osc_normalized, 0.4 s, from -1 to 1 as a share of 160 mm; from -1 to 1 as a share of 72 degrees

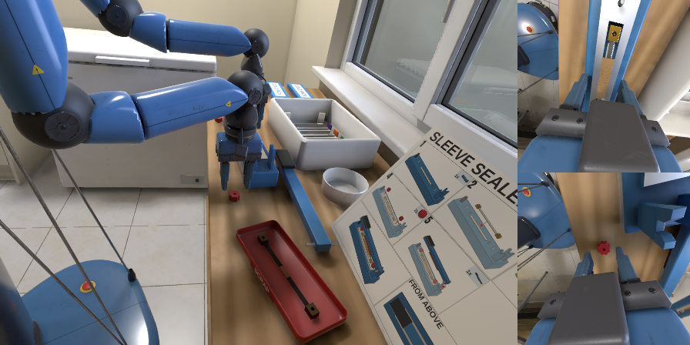R 438 -191 834, 0 0 -100, 94 -33 0, 44. L 589 7 875, 0 -1 -100, 94 -33 1, 57. Base. Camera 114 -689 1255, 52 66 -54, 83 -55 11

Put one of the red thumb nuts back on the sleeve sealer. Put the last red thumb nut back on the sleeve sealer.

[0.000, 0.000, 0.000, 0.000, 0.000, 0.000, 0.07, 0.062, 0.535, 0.169, 0.000, 0.000, 0.000, 0.06, 0.000, 0.000, 0.000]
